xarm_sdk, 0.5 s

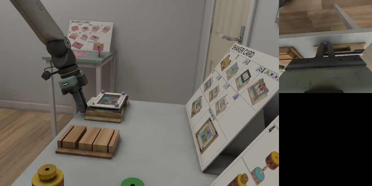R 505 -240 25, 0 -34 -94, 100 1 0, 13. Base. Camera -219 -504 342, 94 9 -32, 11 -99 5
arm.set_servo_cartesian([504.6, -240.1, 24.7, -180.0, 20.0, 90.8])
arm.set_gripper_position(98)
base.move(0.0, 0.0, 0.0)

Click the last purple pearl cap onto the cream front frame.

arm.set_servo_cartesian([502.0, -245.9, 65.1, -185.0, 18.1, 103.6])
arm.set_gripper_position(0)
base.move(-0.2, 0.0, 0.0)
